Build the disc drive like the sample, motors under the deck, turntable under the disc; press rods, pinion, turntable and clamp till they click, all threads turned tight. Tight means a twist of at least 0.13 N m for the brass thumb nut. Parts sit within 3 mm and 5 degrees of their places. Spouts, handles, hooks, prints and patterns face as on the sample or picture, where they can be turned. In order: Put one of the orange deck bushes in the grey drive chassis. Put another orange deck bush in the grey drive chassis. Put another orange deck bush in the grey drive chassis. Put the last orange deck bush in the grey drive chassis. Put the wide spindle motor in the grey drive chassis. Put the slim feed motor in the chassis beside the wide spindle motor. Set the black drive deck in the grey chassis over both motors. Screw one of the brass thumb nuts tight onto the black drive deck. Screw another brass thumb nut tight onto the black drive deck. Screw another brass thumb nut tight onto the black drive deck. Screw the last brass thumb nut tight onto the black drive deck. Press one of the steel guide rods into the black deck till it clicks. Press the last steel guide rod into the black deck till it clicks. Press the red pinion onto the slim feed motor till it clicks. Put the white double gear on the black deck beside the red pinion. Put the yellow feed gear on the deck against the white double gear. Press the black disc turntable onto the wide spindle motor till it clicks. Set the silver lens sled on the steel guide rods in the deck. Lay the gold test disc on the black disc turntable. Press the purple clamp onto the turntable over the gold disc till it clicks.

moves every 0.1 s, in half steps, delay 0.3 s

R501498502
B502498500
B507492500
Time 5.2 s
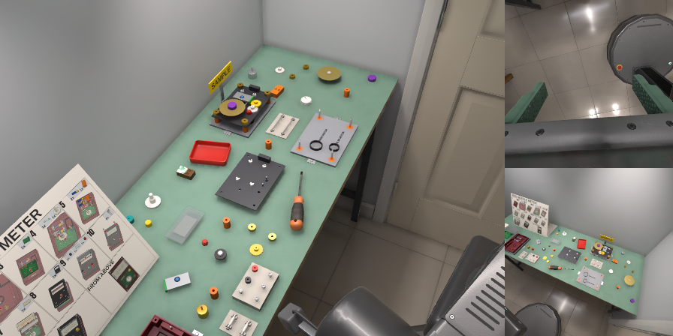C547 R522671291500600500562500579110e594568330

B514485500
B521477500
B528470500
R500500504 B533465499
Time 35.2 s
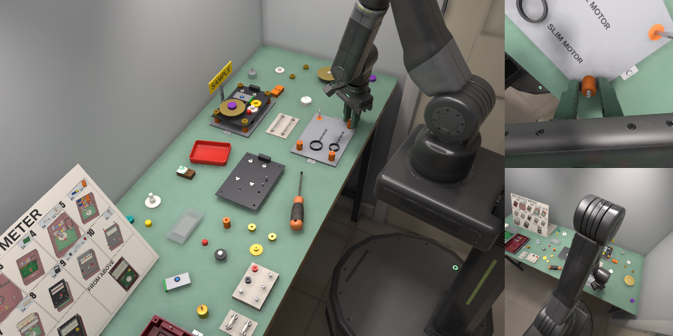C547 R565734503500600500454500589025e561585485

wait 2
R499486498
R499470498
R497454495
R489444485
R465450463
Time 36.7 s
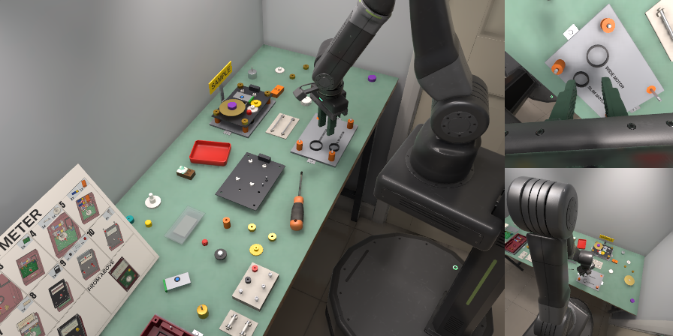C547 R539720478500600500456500590032e563575455

R414502416500502500500
R414502416
R413500419499502503500
R413500419
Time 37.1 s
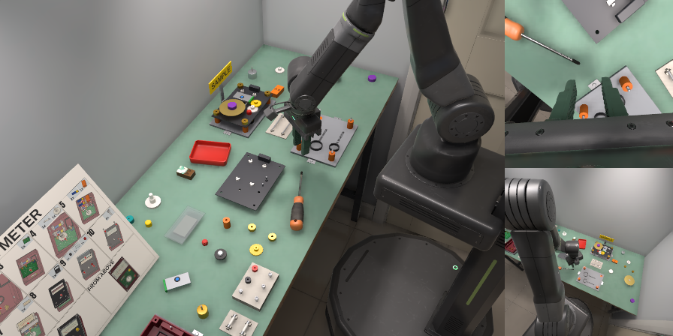C547 R520720460501600501457500590032e556578443

R415500418498502501500
R415500418
R416500420498502501500
R420500423
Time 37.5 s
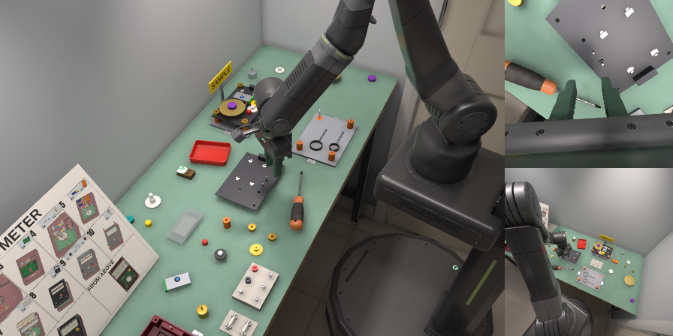C547 R501720441500600501458500591032e549583433

R426502427498502501500
R438506439
R451508452
R469510471
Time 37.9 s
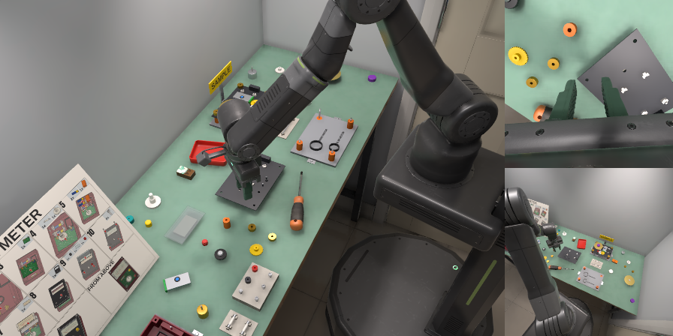C547 R482720424501600500459500591032e541590424

R486510484
R497506495
hold
hold
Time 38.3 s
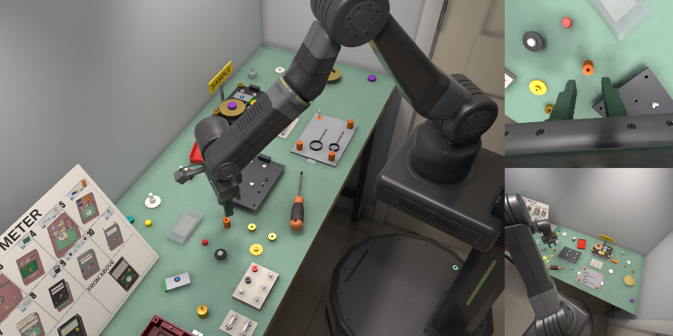C547 R475723417501600500459500591032e537596420

hold
hold
hold
R504496503
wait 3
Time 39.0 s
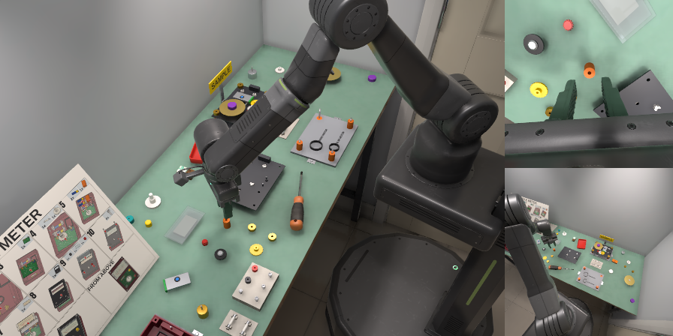C547 R475723417500600500459500591032e537596420

R500510500
R500522500
R500532500
R502536499
R502538499
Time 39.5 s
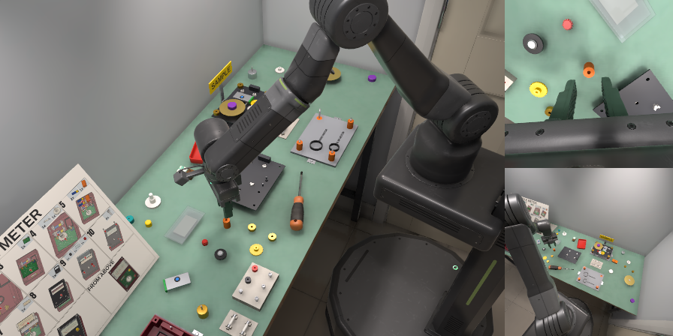C547 R474725417500600500459500591032e535597419

R503536501
R501526502
R503514501
R502506499
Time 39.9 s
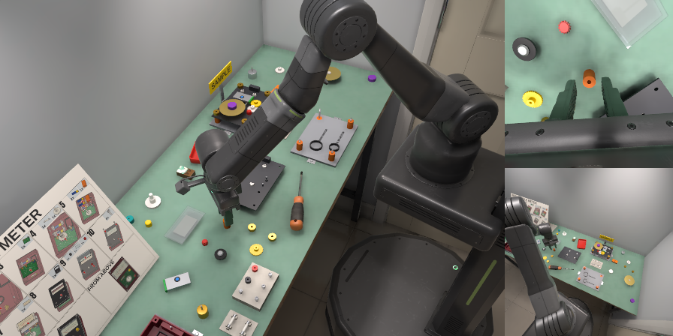C547 R474733417500600500459500591032e531602418

hold
hold
R503498501500502500480
hold
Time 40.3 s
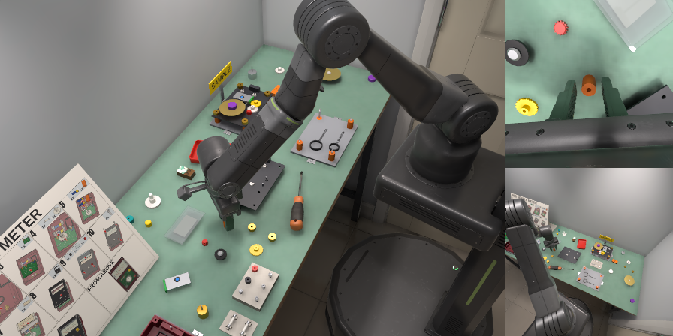C547 R474736417500600500459500591032e530603417

hold
hold
hold
hold
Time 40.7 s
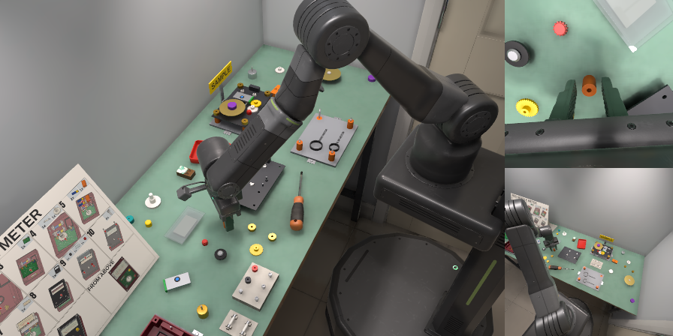C547 R474736417500600500460500592032e530603417

hold
R503498501501500502494
hold
hold
hold
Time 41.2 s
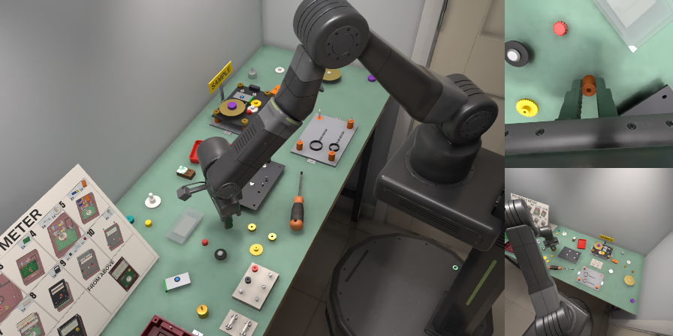C547 R474736417500600500460500592017e530603417

R501484502
R504466503
R514442516
R527430534
R545438563
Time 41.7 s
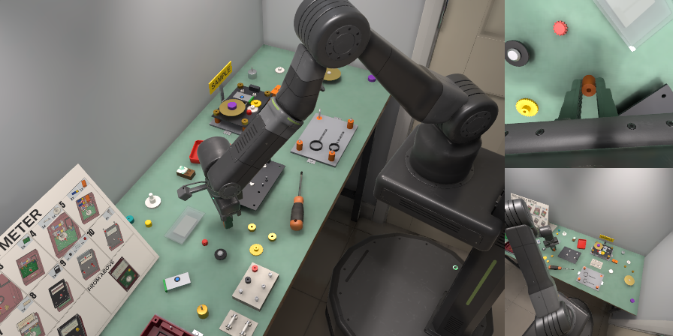C547 R474734417500600500460500592017e532601418

R560456585
R567476596
R571490599
R571498599
